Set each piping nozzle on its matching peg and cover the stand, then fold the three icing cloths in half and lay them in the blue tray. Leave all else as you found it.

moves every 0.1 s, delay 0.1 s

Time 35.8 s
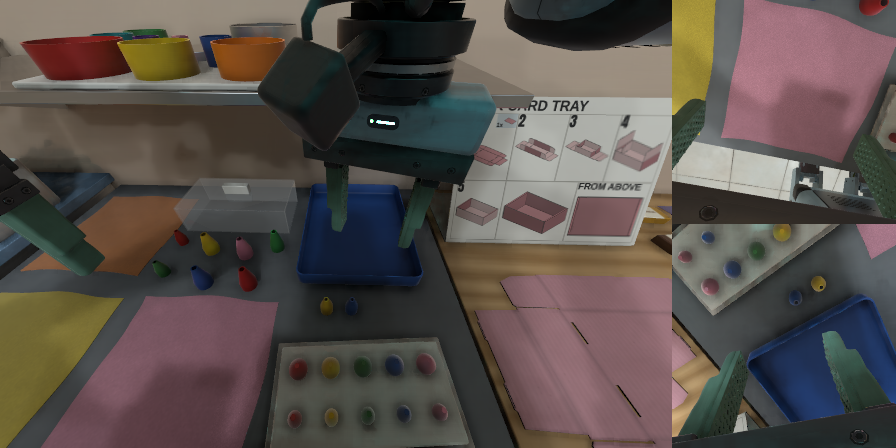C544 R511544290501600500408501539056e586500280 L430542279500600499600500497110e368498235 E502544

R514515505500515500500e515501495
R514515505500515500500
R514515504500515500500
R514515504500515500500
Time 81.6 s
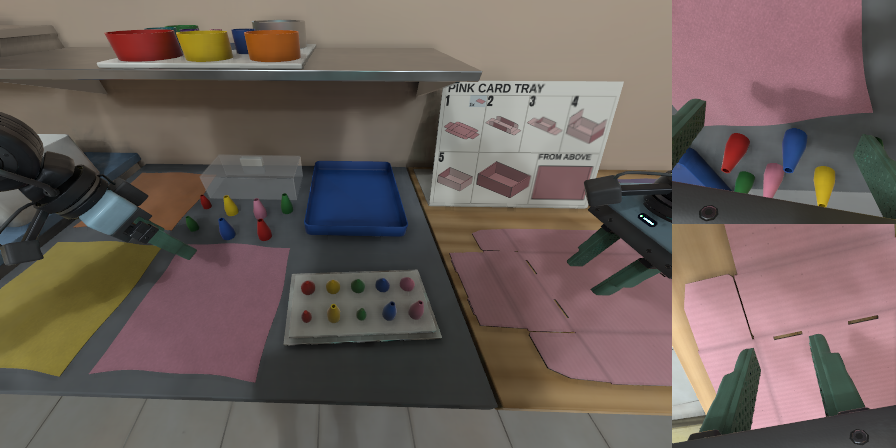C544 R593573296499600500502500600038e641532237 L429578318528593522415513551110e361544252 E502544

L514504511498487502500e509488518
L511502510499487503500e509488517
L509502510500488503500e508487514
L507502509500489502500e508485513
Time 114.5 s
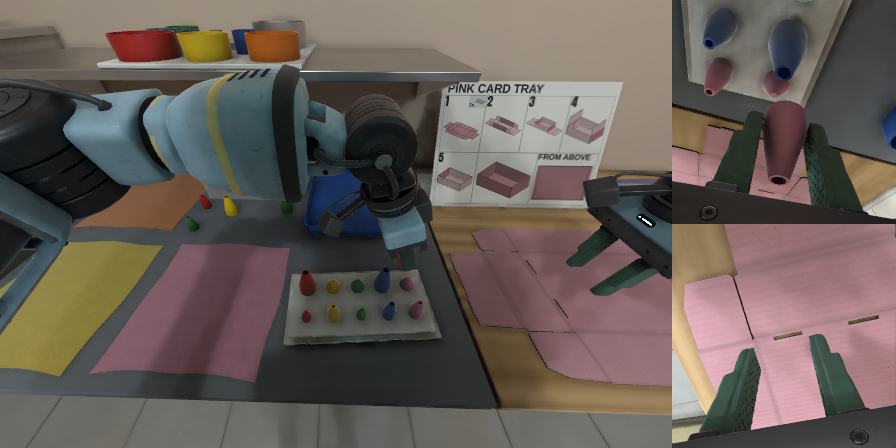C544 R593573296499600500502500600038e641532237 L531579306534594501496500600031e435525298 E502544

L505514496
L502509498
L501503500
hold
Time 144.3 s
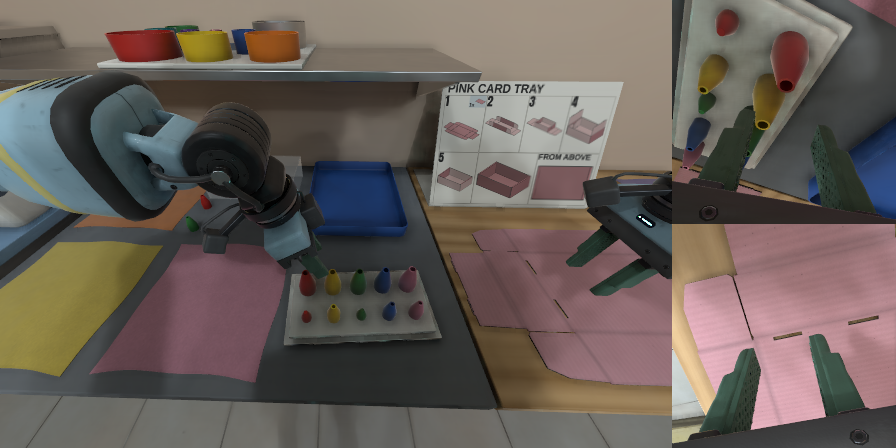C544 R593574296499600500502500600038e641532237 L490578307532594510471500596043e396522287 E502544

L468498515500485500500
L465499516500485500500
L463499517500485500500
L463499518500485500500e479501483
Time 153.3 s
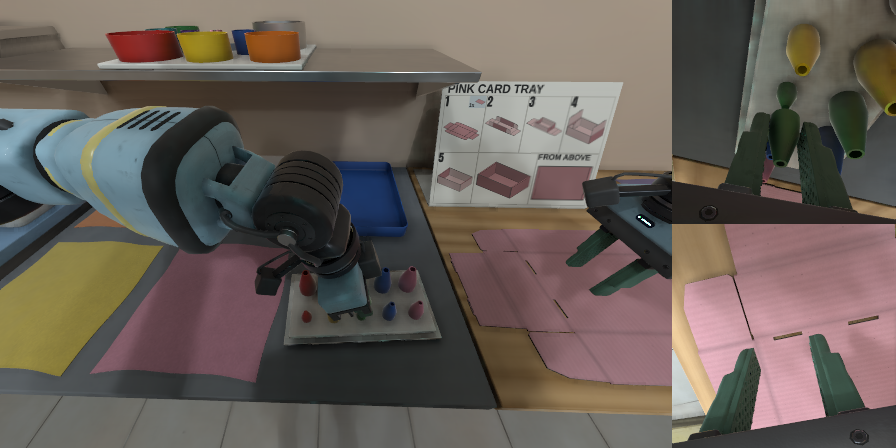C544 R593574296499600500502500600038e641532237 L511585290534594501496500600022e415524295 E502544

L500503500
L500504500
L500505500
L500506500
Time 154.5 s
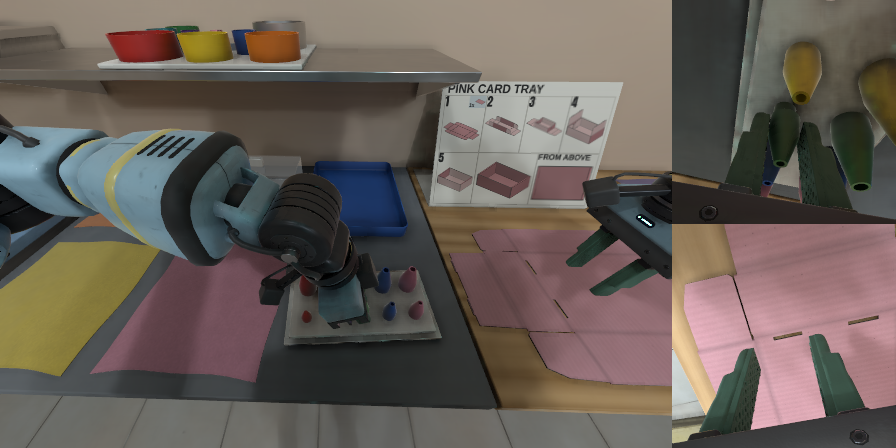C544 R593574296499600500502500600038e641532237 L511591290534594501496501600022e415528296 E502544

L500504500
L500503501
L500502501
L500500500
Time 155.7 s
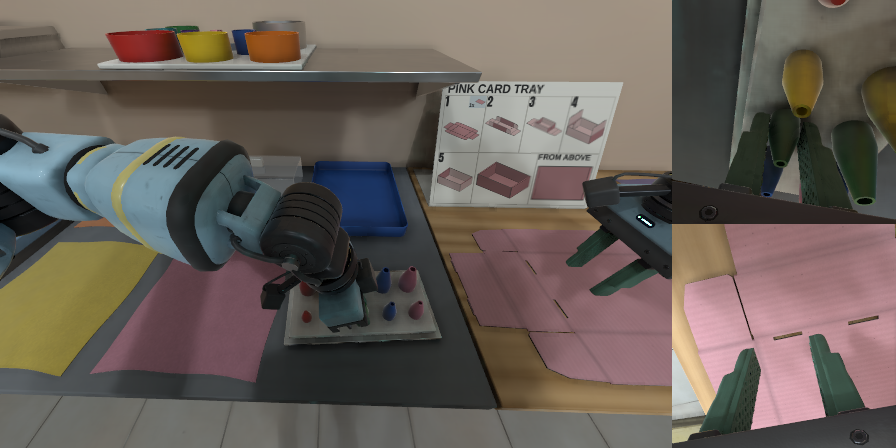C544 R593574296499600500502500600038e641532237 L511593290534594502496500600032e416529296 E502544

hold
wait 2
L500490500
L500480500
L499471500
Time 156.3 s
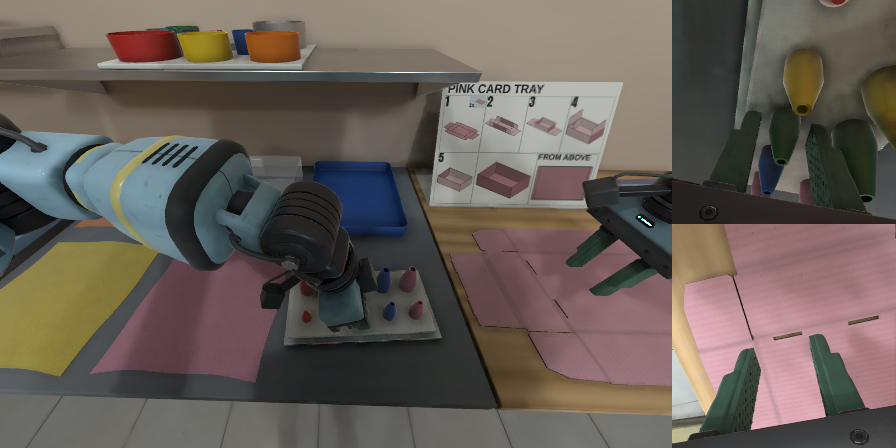C544 R593574296499600500502500600038e641532237 L511590290534594502496500600034e415526295 E502544

L498469500
L497477502500496500500
L495488504499492500500
L488494509499489500500
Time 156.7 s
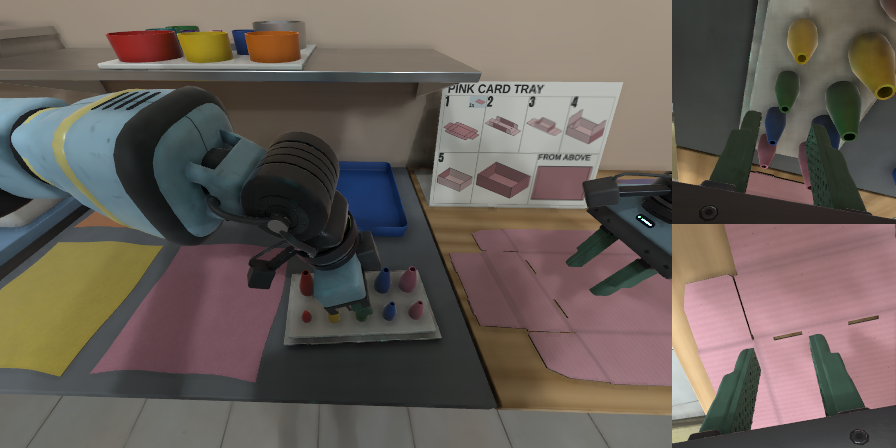C544 R593574296499600500502500600038e641532237 L510579291534594503491500600034e413522294 E502544

L482496514500487500500
L475498518500486500500e477494490
L470499522500485500500
L466498526500485500500
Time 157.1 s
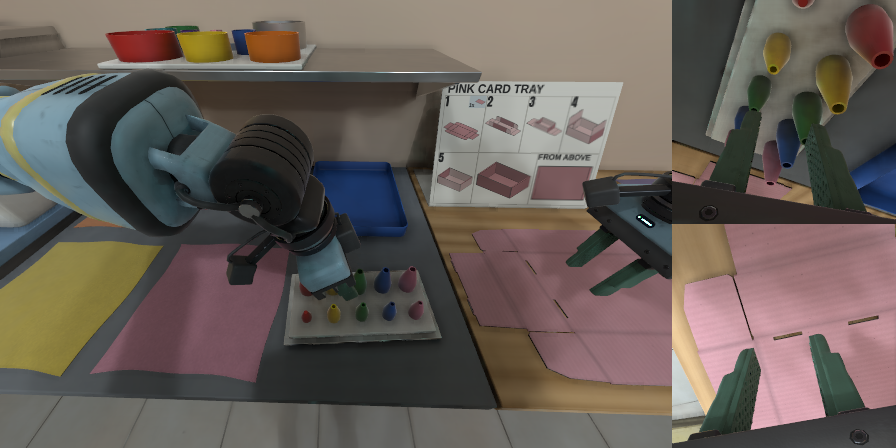C544 R593574296499600500502500600038e641532237 L501577298533594509472500596034e404520290 E502544

L463499528500486500500
L461499530500486500500
L459499531500485500500
L459499531500486500500e476503484
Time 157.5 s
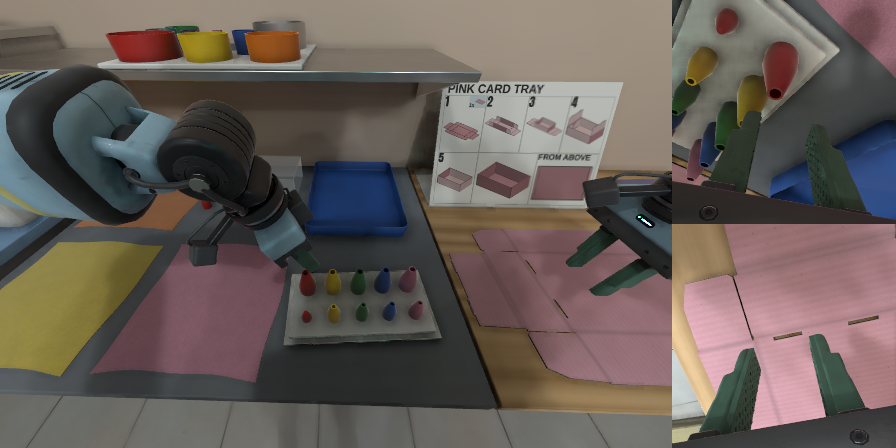C544 R593574296499600500502500600038e641532237 L484577310530594516451501587034e390523283 E502544

L460500531500486501500e479502485
L461500529500486501500e481503486
L463500527500485500500
L466500525500486500500
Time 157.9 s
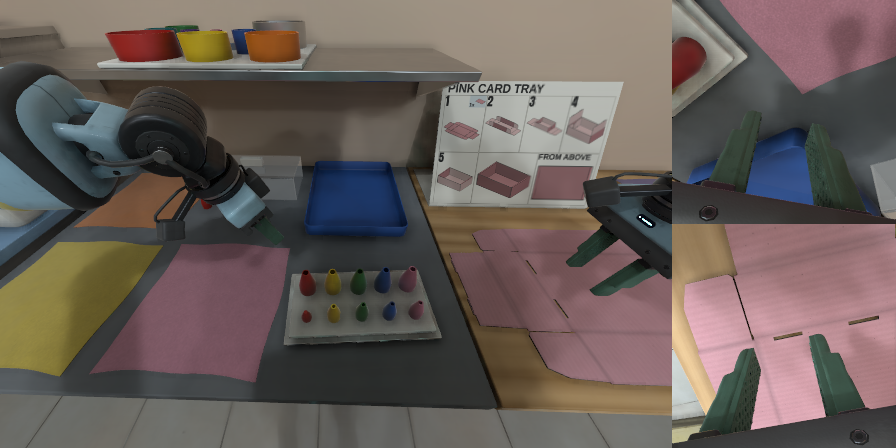C544 R593574296499600500502500600038e641532237 L467576324526594522433501574034e382524277 E502544

L467502524500486500500
L468502524500486500500
L468504523500486501500
L468505523500486501500e496501496
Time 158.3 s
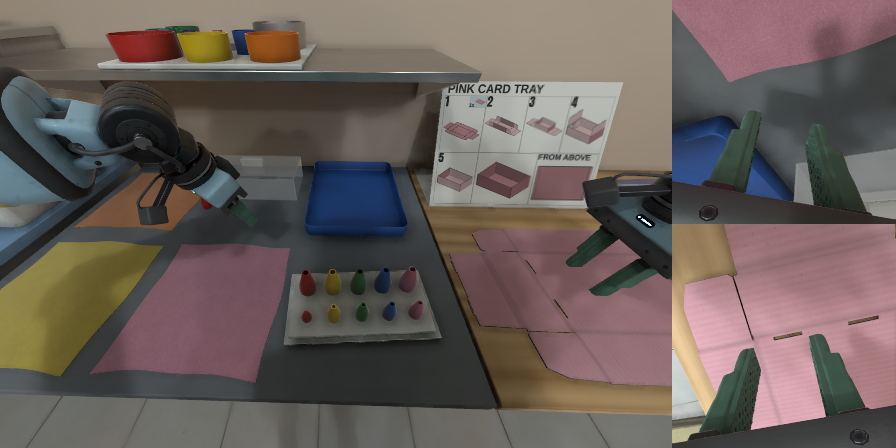C544 R593574296499600500502500600038e641532237 L452577335520594527419501558034e378527274 E502544

L468506523500486500500e495501495
L468507523501486500500
L469509522501486500500
L469510522500486500500
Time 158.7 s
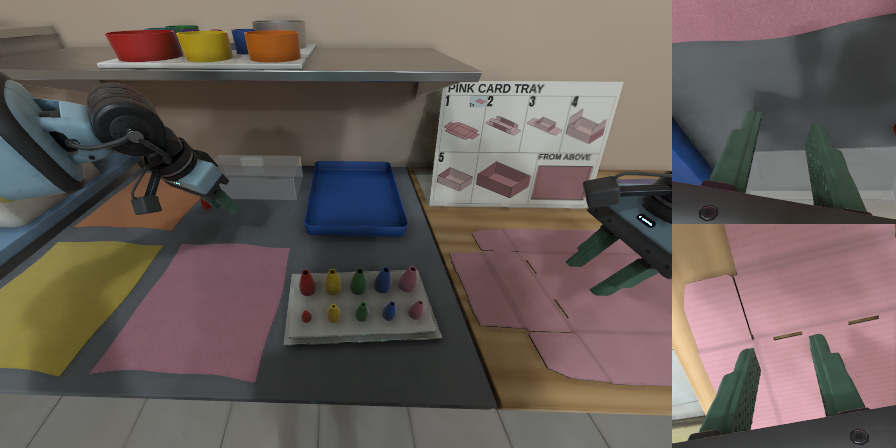C544 R593573296499600500502500600038e641532237 L438580345514594531408500539034e376528272 E502544

L468510523500486501500
L468510522500486501500
L469511521500487500500
L471511520500488500500
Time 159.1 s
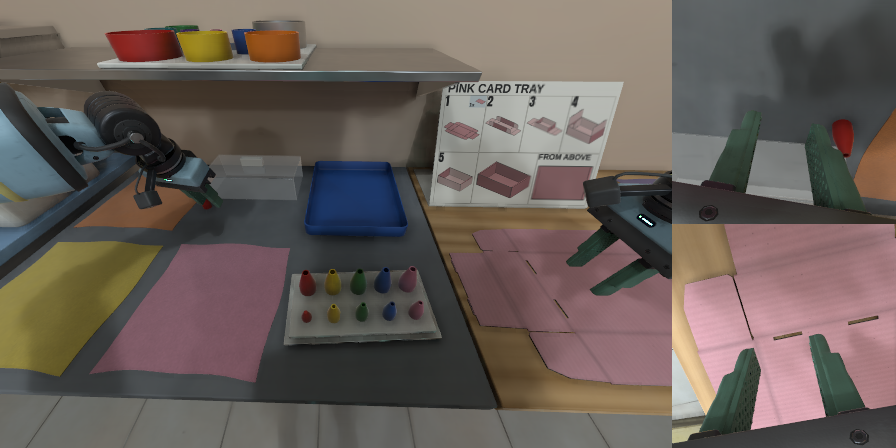C544 R593573296499600500502500600038e641532237 L424585355507594533402500519034e376531273 E502544

L475509517500489500500e503501503
L482507513501491500500
L488504509501494501500
L494503504
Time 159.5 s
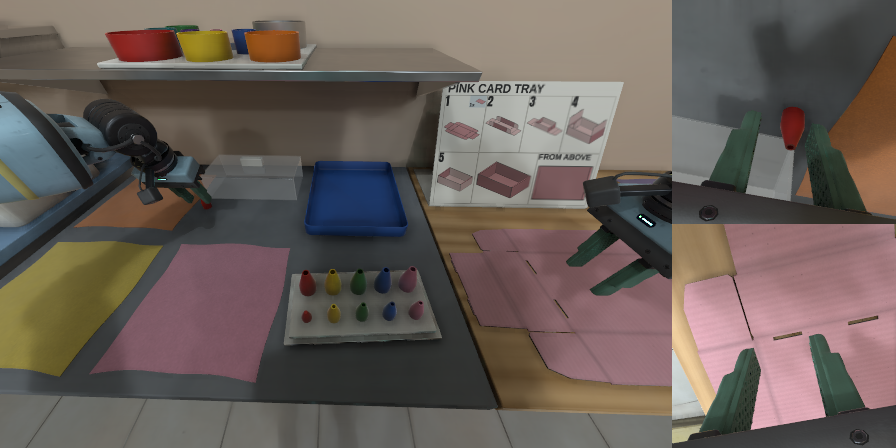C544 R593573296499600500502500600038e641532237 L415588362502594534400500504034e377532275 E502544

L498501501
hold
hold
L500501501500500500504
L500504503
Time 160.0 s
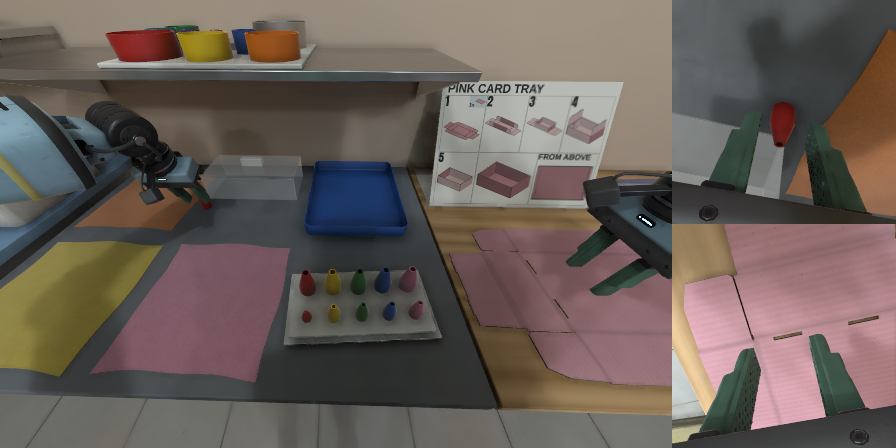C544 R593573296499600500502500600038e641532237 L414589362501594534400500503034e378532275 E502544

L500506505
L500507506
L500509506
L500510506
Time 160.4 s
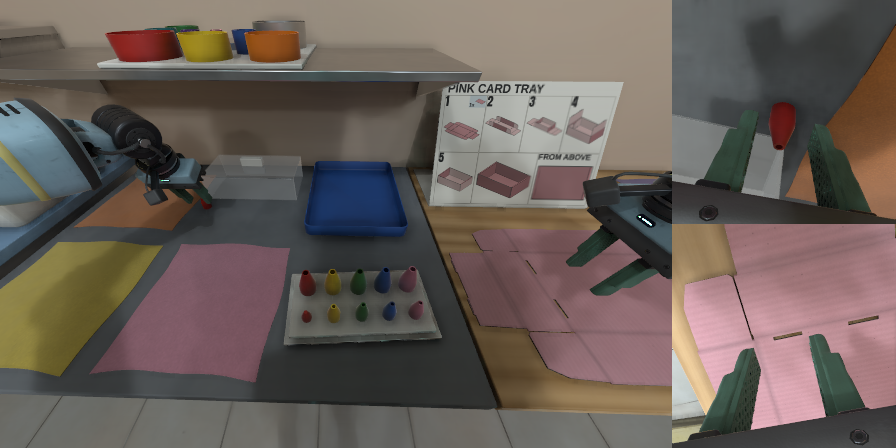C544 R593573296499600500502500600038e641532237 L414592365501594534400500503038e379533277 E502544

L500508506
L500507506501500499500
L500506505
L500504503
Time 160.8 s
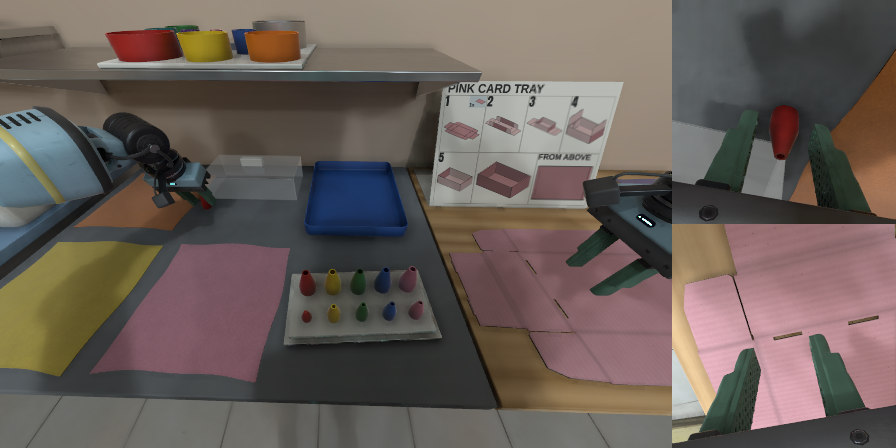C544 R593573296499600500502500600038e641532237 L414595367501594534400501503038e380535278 E502544

hold
hold
hold
L499500500500500500495
hold
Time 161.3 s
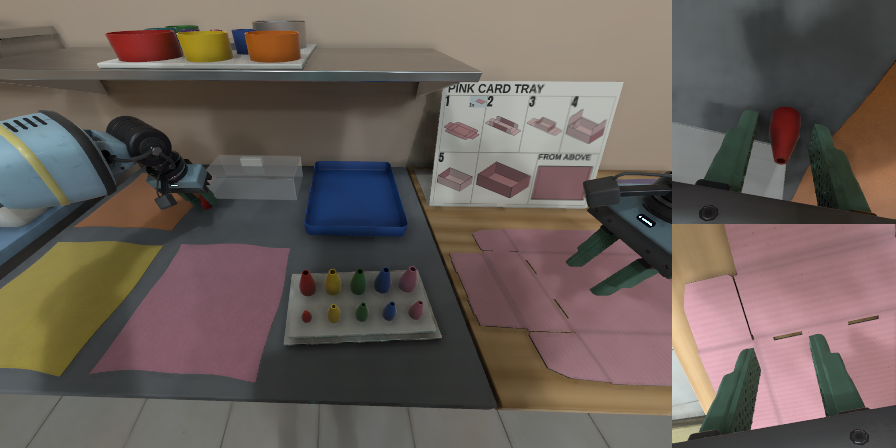C544 R593573296499600500502500600038e641532237 L414596368502594535400501503038e381535278 E502544

L500500500500500500495
L500500500500500500495
hold
L500500500500500500495
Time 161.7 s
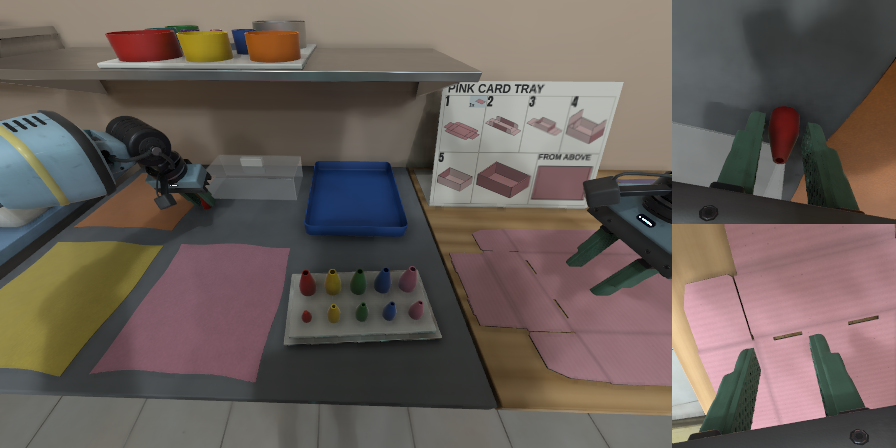C544 R593573296499600500502500600038e641532237 L414596368502594535400501503028e381535278 E502544

hold
L500500500500500500495
hold
L500500500500500500495
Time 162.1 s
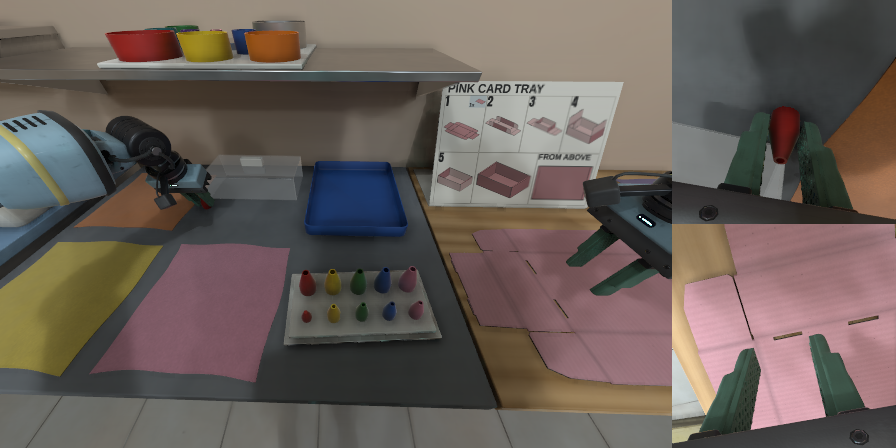C544 R593573296499600500502500600038e641532237 L414596368502594535400501503022e381535278 E502544

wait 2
L501494495
L503488489
L505483483
L507481479
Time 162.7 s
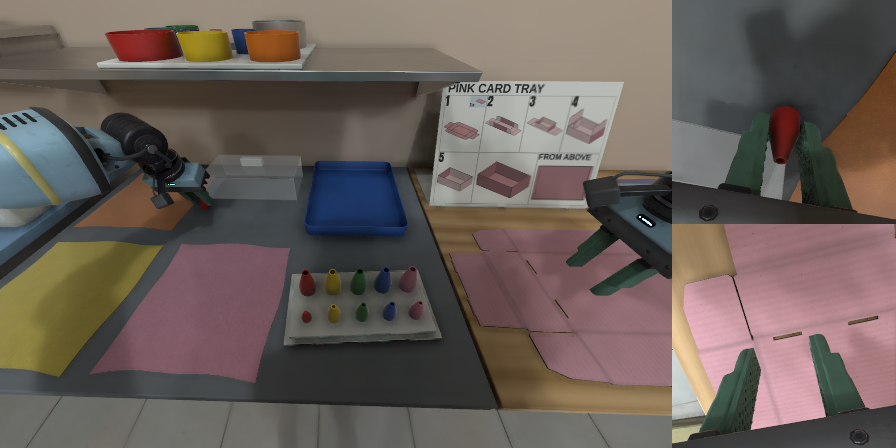C544 R593573296499600500502500600038e641532237 L415592364501594535400501503022e378533275 E502544

L510481478499505500500
L513485478499510500500
L516488479500512500500e492492489
L518489479500514500500
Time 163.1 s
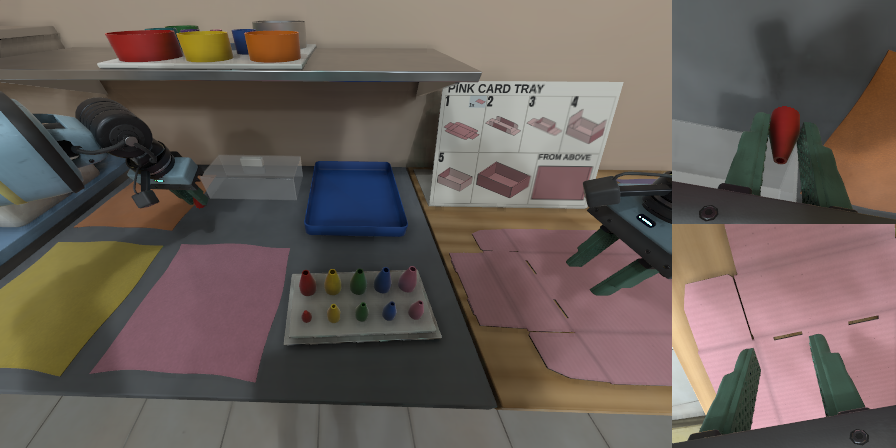C544 R593573296499600500502500600038e641532237 L419585355505594534401500512022e374530270 E502544

L521489480500515500500
L523490481500516500500
L524492481499515500500
L525493481499515500500
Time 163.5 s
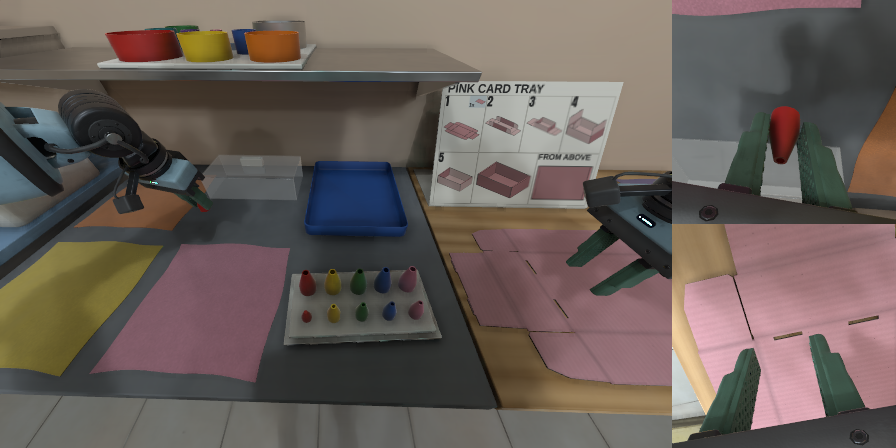C544 R593573296499600500502500600038e641532237 L429580346512594533406500535022e372529268 E502544

L526493481500515500500
L527493481500516500500
L527495481500515500500
L527496480500515499500
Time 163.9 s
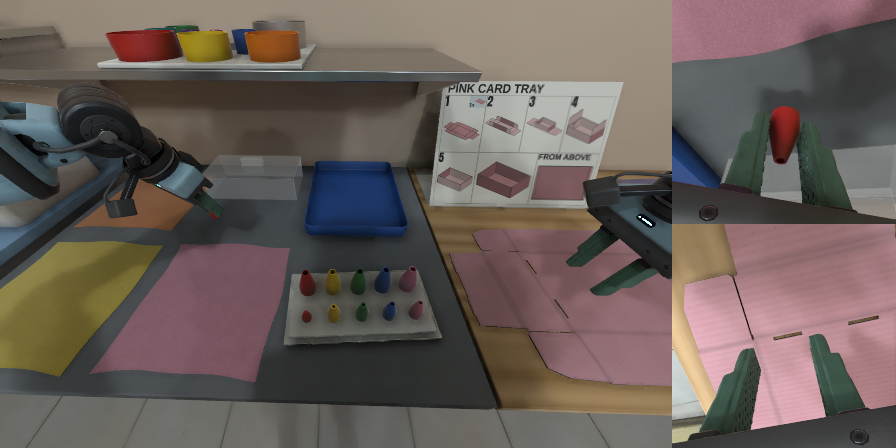C544 R593573296499600500502500600038e641532237 L440577337519594529417500556022e373528268 E502544

L526497479500515500500e502497502
L526498478500515500500e504494503
L526499477500515500500
L526500475500516500500
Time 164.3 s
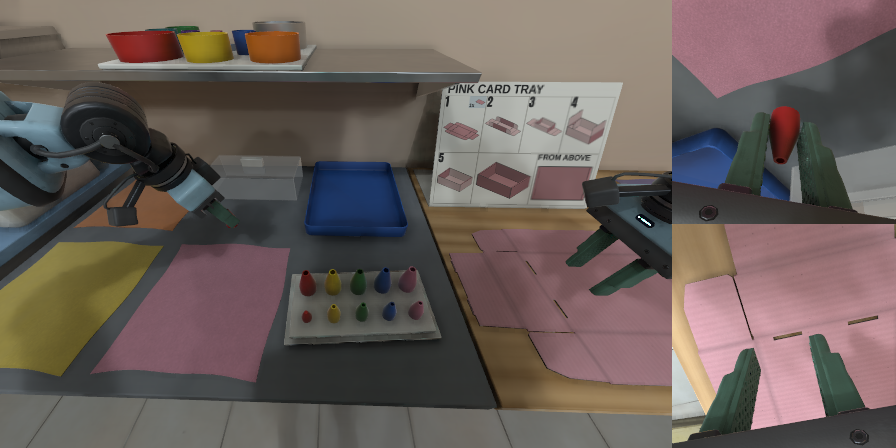C544 R593574296499600500502500600038e641532237 L452576328525594524432500573022e374526270 E502544

L527500473499515500500
L528500472500515500500
L529500471500515500500
L529500471500515499500
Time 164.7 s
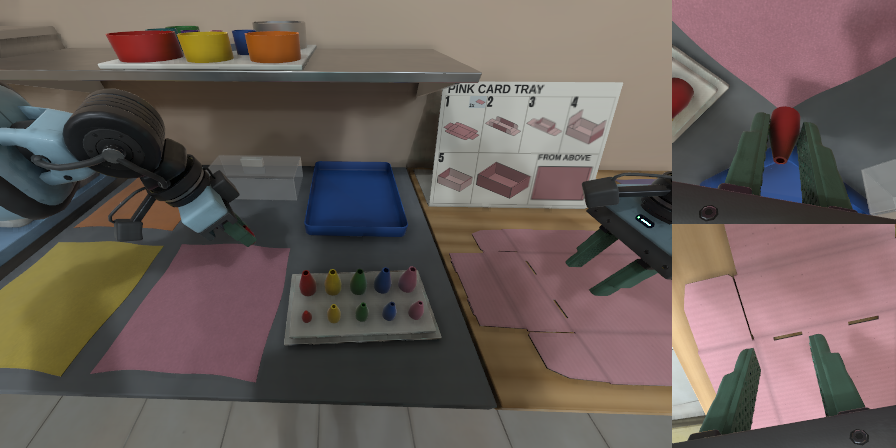C544 R593574296499600500502500600038e641532237 L463576315530594517451499587022e377526273 E502544

L528500471500516500500e511496510
L527500471500516500500e513493510
L526500472499515500500
L524500474500515500500
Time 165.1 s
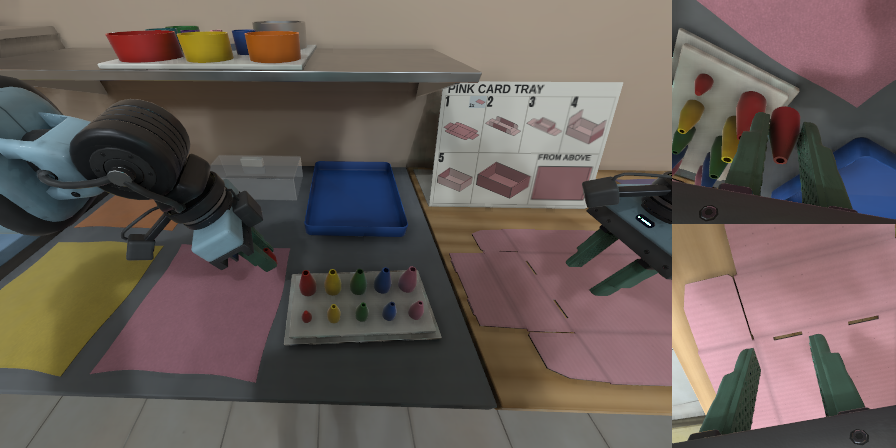C544 R593574296499600500502500600038e641532237 L476576302533594510473500596022e383523278 E502544

L522500476500515500500
L520501479500514500500
L516507484500509499500
L512514488500504499500
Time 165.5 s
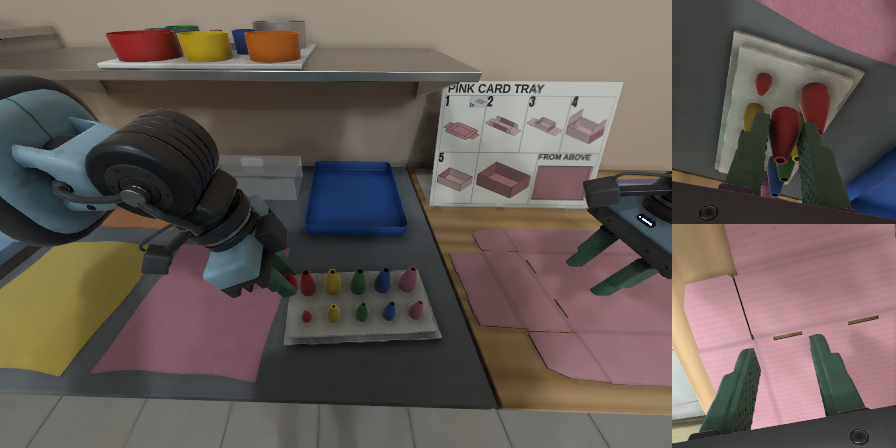C544 R593573296499600500502500600038e641532237 L485577292534594503494499600022e389523282 E502544

L507516492
L505514495
L502509498
hold
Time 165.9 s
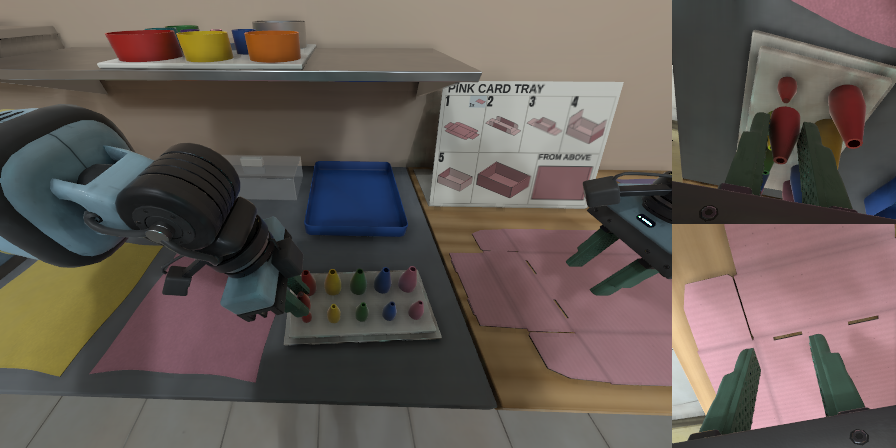C544 R593573296499600500502500600038e641532237 L488583289535594502496500600022e391526285 E502544

L500500500
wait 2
L500501500
L500502500e502498500
L500504500e501498500
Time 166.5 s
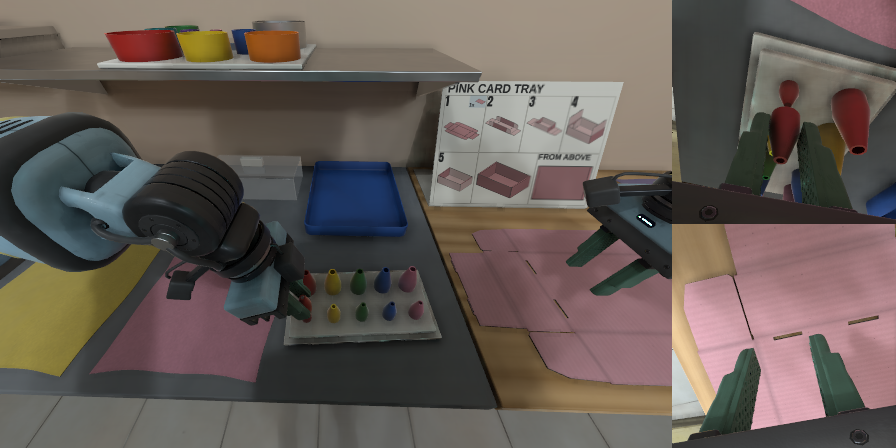C544 R593573296499600500502500600038e641532237 L488584289535594502496500600022e391526285 E502544

L500505500
L499506500
L499506500
L500506500
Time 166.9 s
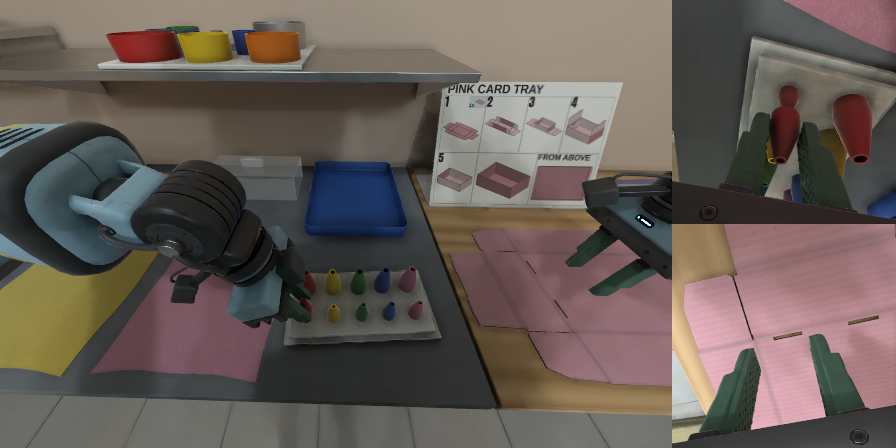C544 R593574296499600500502500600038e641532237 L488586289535594502496500600022e391527285 E502544

L500506500
L500506500
L500506500
L500505500
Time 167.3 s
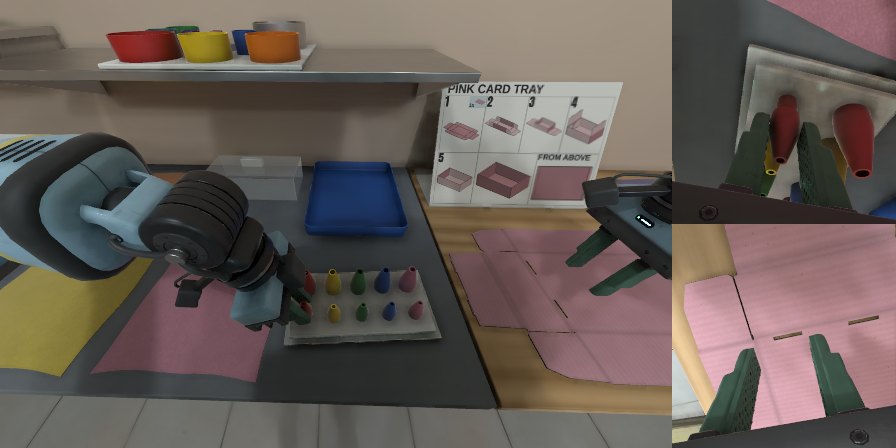C544 R593574296499600500502500600038e641532237 L488589289535594502496500600022e391528285 E502544

L500505500
L500506500
L500505500
L500504500
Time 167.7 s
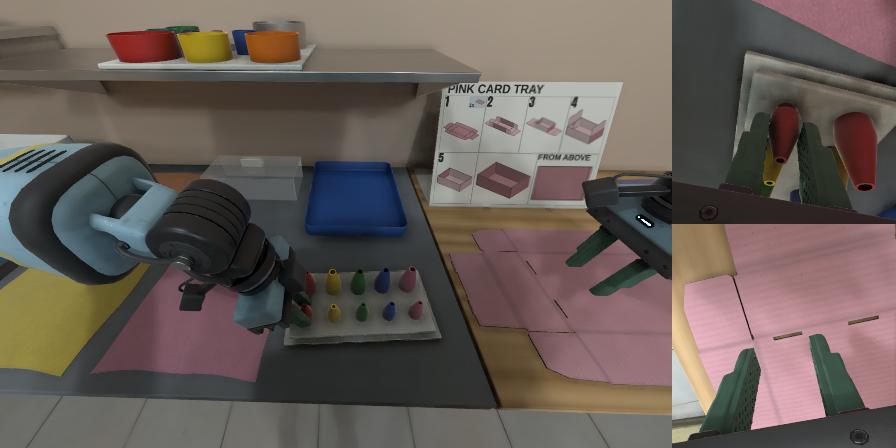C544 R593574296499600500502500600038e641532237 L488591289535594502496500600022e391530286 E502544

hold
hold
hold
L500500500500500501512
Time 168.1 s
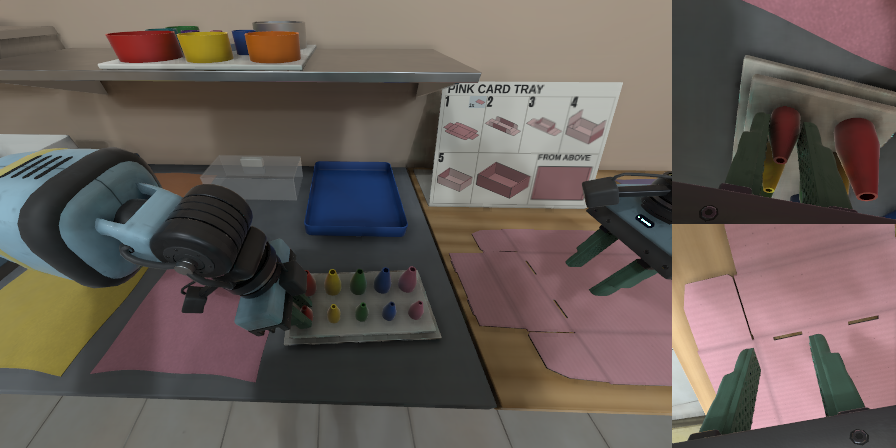C544 R593574296499600500502500600038e641532237 L488592289535594502496500600022e391530286 E502544

hold
hold
hold
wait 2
L500491500
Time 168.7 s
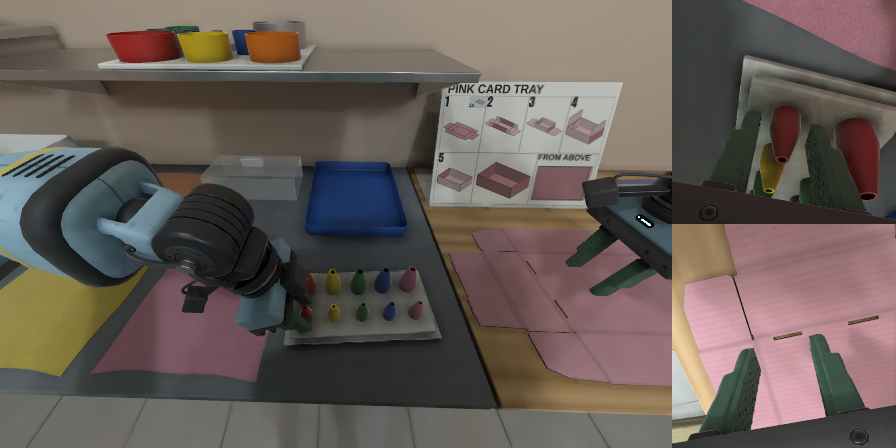C544 R593574296499600500502500600038e641532237 L488592289534594502496500600034e392530286 E502544

L499481500
L497473500
L496469500e497483493
L496476501500497499500e495485492
